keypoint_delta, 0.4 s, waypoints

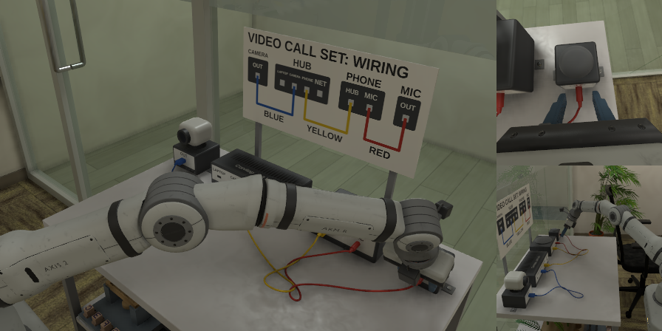R 341 624 645, 33 87 38, 76 0 -65, 45. Base. Camera 668, 1 50 87, 100 -1 0

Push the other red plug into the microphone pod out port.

R474425468 B500500500
